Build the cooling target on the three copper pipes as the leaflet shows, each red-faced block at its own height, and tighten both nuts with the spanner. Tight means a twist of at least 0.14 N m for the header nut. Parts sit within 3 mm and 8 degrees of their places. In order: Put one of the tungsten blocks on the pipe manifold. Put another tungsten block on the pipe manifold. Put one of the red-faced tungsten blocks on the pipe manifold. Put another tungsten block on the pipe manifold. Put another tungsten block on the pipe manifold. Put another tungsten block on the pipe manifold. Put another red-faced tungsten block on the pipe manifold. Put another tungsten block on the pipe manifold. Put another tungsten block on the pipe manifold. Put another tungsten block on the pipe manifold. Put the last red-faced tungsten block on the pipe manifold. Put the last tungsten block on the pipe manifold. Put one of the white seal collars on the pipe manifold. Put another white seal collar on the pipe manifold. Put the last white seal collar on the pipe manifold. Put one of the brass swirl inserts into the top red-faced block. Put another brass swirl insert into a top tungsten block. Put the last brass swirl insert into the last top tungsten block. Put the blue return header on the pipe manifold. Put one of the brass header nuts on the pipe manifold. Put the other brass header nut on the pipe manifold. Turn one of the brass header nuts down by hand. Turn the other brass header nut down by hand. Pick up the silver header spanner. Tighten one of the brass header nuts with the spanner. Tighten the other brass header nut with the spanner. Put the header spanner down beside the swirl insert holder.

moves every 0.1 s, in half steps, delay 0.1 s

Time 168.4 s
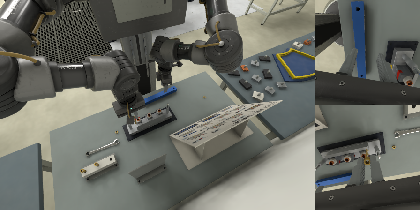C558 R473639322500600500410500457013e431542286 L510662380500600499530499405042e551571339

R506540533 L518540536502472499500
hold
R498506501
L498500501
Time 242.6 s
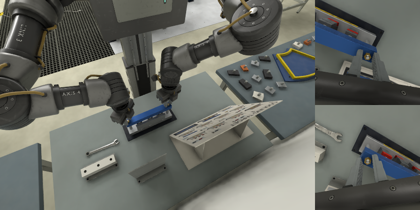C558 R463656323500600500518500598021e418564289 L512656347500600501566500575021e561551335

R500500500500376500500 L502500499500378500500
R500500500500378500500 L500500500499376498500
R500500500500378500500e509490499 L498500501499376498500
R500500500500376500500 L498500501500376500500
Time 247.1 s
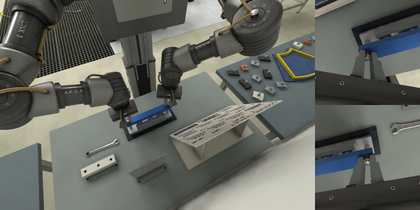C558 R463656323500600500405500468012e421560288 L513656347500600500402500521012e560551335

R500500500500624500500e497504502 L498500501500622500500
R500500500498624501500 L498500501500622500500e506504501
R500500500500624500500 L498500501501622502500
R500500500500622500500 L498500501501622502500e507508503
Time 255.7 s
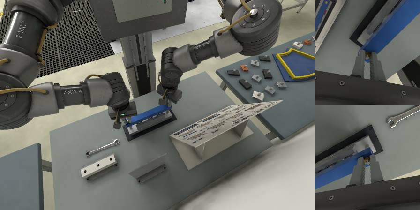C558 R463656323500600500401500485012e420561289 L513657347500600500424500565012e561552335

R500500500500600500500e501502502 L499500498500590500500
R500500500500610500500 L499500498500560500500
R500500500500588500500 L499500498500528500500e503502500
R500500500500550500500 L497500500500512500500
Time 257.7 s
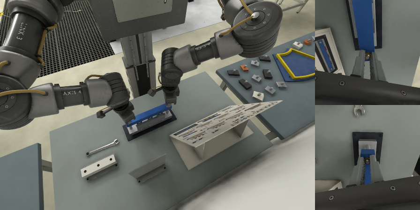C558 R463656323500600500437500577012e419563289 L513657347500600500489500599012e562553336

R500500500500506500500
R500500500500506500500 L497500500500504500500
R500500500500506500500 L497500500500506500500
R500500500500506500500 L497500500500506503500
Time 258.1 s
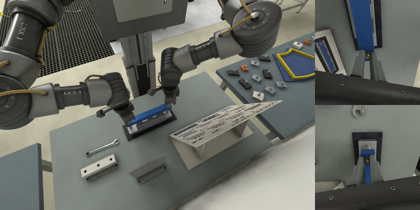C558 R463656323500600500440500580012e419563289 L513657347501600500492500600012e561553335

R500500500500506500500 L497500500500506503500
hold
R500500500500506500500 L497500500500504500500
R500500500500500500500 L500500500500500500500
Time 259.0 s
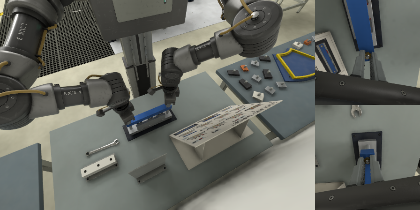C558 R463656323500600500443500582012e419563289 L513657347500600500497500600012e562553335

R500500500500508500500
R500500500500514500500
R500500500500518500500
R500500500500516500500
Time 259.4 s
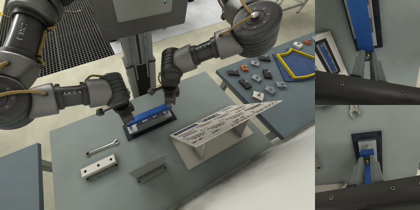C558 R463656323500600500448500586012e419563289 L513657347500600500496500600012e562553335

R500500500500494500500
hold
hold
hold
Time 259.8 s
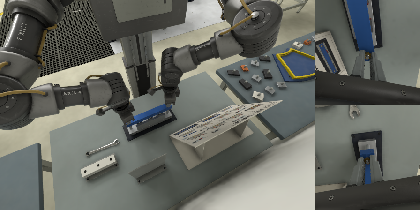C558 R463656323500600500447500585012e419563289 L513657347500600500496500600012e562553335

hold
R500500500500500500530 L500500500500500500530
hold
hold
hold
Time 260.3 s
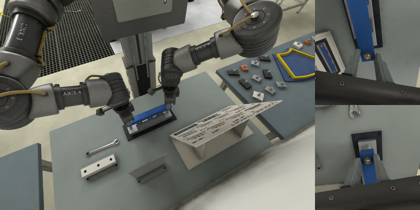C558 R463656323500600500447500585033e419563289 L513657347500600500496500600038e562553335

hold
hold
R499486498500496500500 L500488500
R496464498500488500500e504464492 L500468500
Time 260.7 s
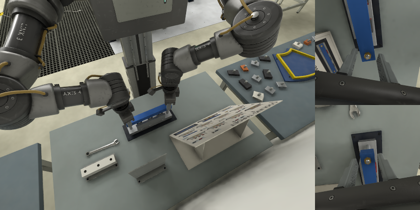C558 R463656323500600500447500585042e419563289 L513657347500600500496500600042e562553335

R486458490500468500500e493450490 L500462500
R470476479500440500500e468462496 L501478502
R461496473500418500500
R462510471500404500500
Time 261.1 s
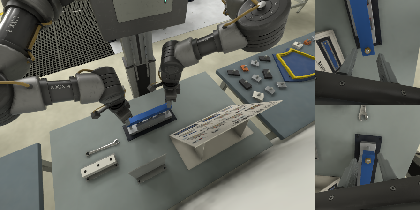C558 R459650320500600500425500566042e416556288 L513651347500600500496500600042e562548335

R466516473500400500500
R469516478500400500500 L500500500
R473514480500400500500e465496506
R474516481500400500500
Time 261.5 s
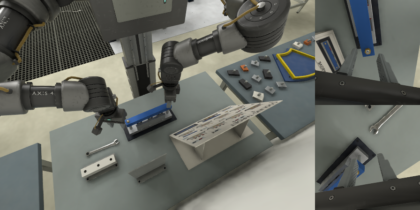C558 R452653315500600500400500502042e406556289 L513651347500600500496500600042e562548335

R476516480500400500500
R474516481500400500500
R474518481499398498500
R476518483499398498500e476498507
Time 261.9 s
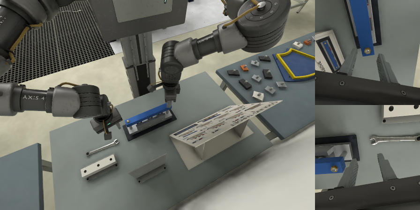C558 R447657311500600500422500437042e400556290 L513651347500600500496500600042e562548335

R476520483500400500500e479496505
R476520480500400500500e482496506
R473526480500400500500
R473530480500402500500
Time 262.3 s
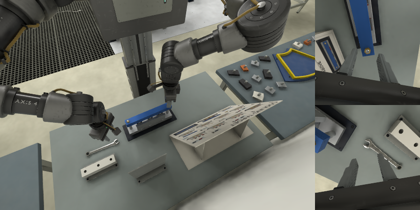C558 R441662307500600500491500400042e394556292 L513651347500600500496500600042e562548335

R474536481500414500500
R480540485500430500500
R487532492500454500500
R495516496
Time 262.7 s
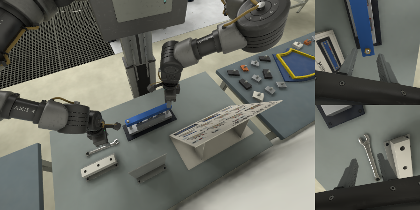C558 R437668304500600500537500407042e392558293 L513651347500600500496500600042e562548335

R500504500
hold
hold
R493520497
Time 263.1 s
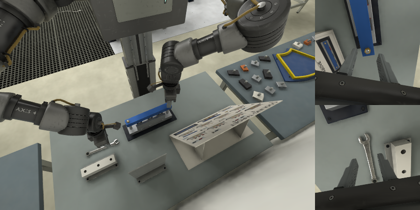C558 R437670304500600500541500409042e392559294 L513651347500600500496500600042e562548335

R488542497e486538515
R485560496e479554522
R487564495499500498500
R492556496
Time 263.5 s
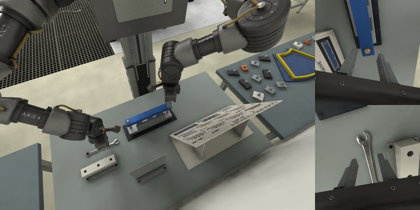C558 R434680303500600500541500409042e389568297 L513651347500600500496500600042e562548335

R497540500
R500522500
hold
hold
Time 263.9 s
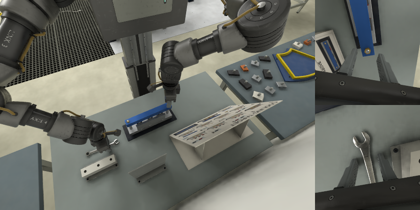C558 R434686302500600500541500409042e390571298 L513651347500600500496500600042e562548335

hold
R500498500500500500460
R500498500500500500460
R501500502500500500460
R501500502500500500463
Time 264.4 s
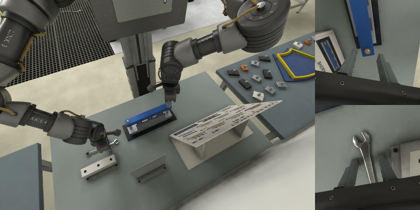C558 R434686302500600500541500409030e390571298 L513651347500600500496500600042e562548335

hold
hold
R500486500
R500460500500502500500
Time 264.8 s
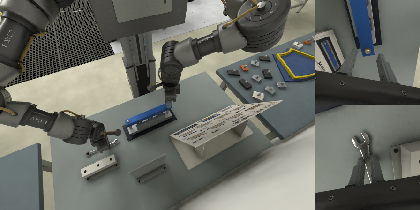C558 R434686303500600500541500409014e390572298 L513651347500600500496500600042e562548335

R505428504500504500500
R511398509500508500500
R525386524500512500500
R537388542501514502500e524440475
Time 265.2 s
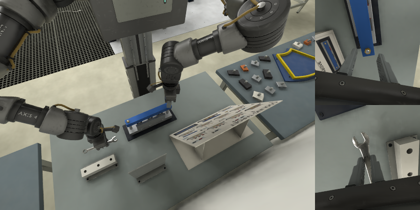C558 R435673303501600500538499408014e387564297 L513651347500600500496500600042e562548335

R550406556501514502500
R556430558501512502500
R548468550501508502500
R529506531
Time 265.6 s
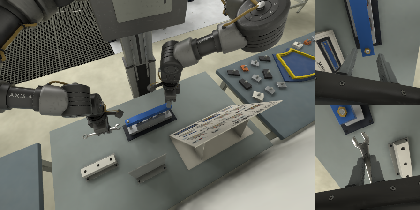C558 R445653314501600500529499404014e398555291 L513651347500600500496500600042e562548335

R512524516
R503518505
hold
hold
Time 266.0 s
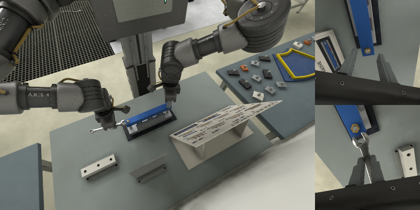C558 R448656317500600500528500404014e401558291 L513651347500600500496500600042e562548335

R501498502
hold
hold
R500500500
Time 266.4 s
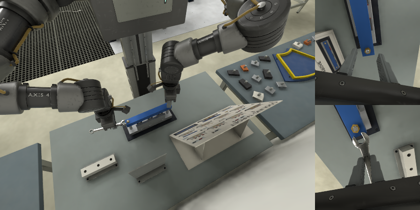C558 R448656317500600500528500404014e401558291 L513651347500600500496500600042e562548335

R503504500500502500500
R505504504500504500500
R509502506
R509500506
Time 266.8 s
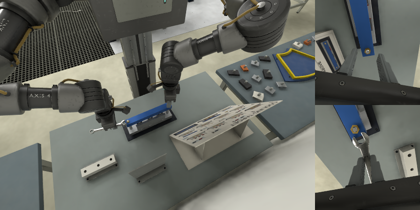C558 R448656318500600500526500404014e402559290 L513651347500600500496500600042e562548335

R512500506
R510498507
R510498507
R509498506
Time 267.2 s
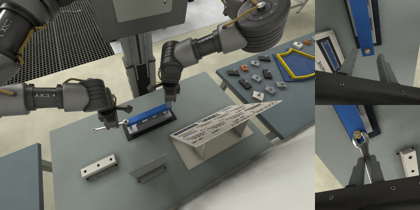C558 R450656319500600500526500403014e405559290 L513651347500600500496500600042e562548335

R509500506
hold
hold
hold
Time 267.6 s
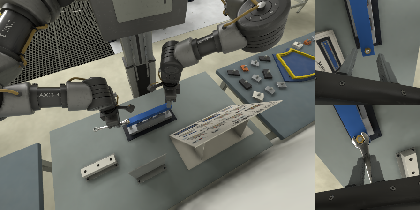C558 R452656320500600500526500403014e406559290 L513651347500600500496500600042e562548335

R498500501500504500500
R497498507500514500500
R497498510500522500500
R498498511500526500500
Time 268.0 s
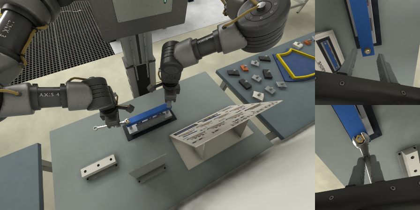C558 R452656320500600500520500402014e406560290 L513651347500600500496500600042e562548335

R498498511500528500500
R499498513500528500500
R499500513500528500500e508498497
R499500513500528500500
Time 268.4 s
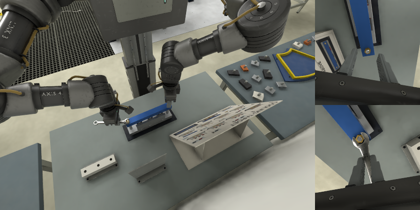C558 R451656323500600499499499400014e407561290 L513651347500600500496500600042e562548335

R499500513500528500500
R502498513500528500500
R501498512501524502500
hold
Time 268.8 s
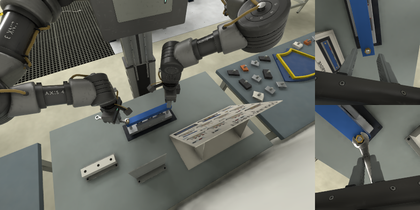C558 R451656325500600499482499402014e408561290 L513651347500600500496500600042e562548335

R501500504502506499500
hold
hold
R500498500500494500500 L525502504500486500500
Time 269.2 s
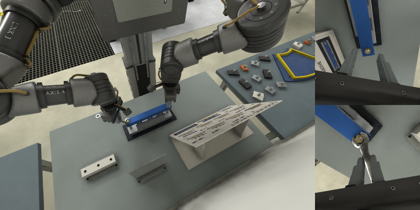C558 R451656325500600500478500402014e409561290 L513651347500600500496500600042e562548335

R496498498500490500500 L555502508500466500500
R488498497501492502500 L579504510500440500500
R480498500 L584506511500420500500
R474500499500498500500 L583508512500406500500
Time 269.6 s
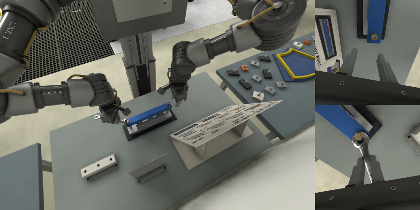C558 R449656324500600500483500402014e406561290 L526652348500600501460500591042e577550339

R474496499 L576508510500400500500e583508537
R491478504 L573510509500398500500e578508540
R518458512500502500500 L573512509499400498500e576508541
R563452529500504500500 L581516511499402498500e578514550
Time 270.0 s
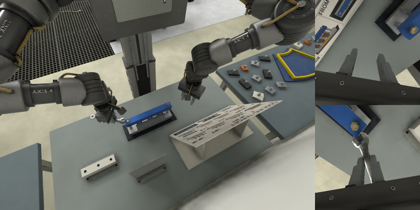C558 R446654325501600500483500401014e402559291 L539654350500600501414500551042e589551345

R596458545500504503500 L584522511500408500500e576512554
R616472555500506503500e693470492 L575532508500428500500e564520552
R621484559500508500500e693470512 L556536507500452500500e546524543
R619494560500508500500e674484530 L529524506500476500500e526518526
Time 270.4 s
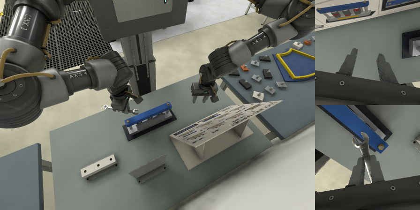C558 R466646334500600500479500402014e430554287 L555659352500600500400500495042e604554356

R616502560500508500500e651502542 L508508501
R611514556502506499500e625516551 L497500500499498498500
R603526552502506499500
R573540537
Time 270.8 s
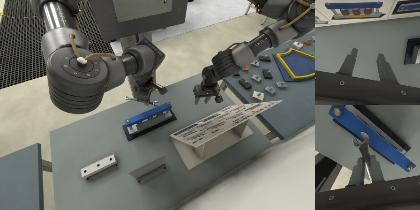C558 R489648346500600500474500403014e461553295 L557661352500600500401500488042e607556359

R537548518499502498500
R511536505
hold
hold
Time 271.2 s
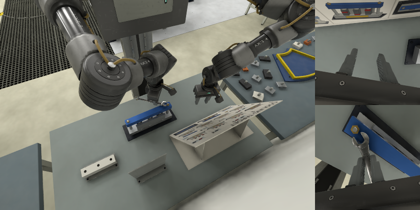C558 R497656349500600500473500404014e470561301 L557661352500600500401500488042e607556359

hold
hold
hold
hold
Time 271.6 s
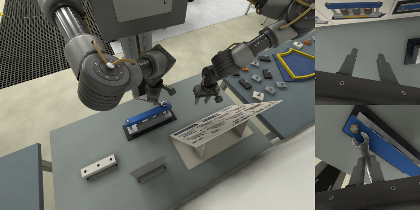C558 R497656349500600500473500404014e470561301 L557661352500600500401500488042e607556359

R500502497500496500500
R504504495500494500500
R508504497
R510502500500498500500
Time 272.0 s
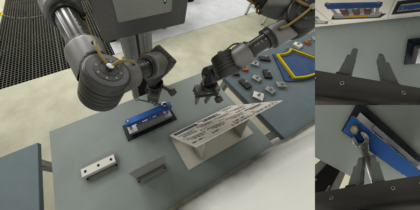C558 R497656349500600500475500403014e470561301 L557661352500600500401500488042e607556359

R511500502
R513498501
R513498501
R510500500
